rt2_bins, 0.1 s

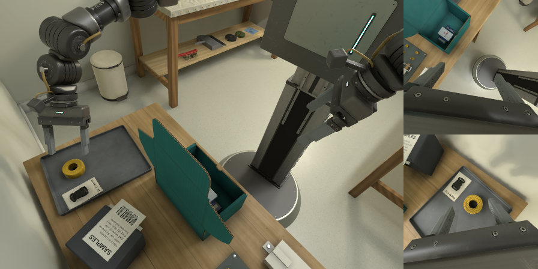R 750 -336 933, 39 39 -83, 71 -71 0, 75. L 373 108 1121, 14 -39 -91, -96 -29 -2, 110. Base. Camera 815 157 1468, -52 -40 -75, -68 73 8

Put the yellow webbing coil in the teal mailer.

0 131 130 121 128 128 128 81 128 128 128 128 128 128 0 128 128 128
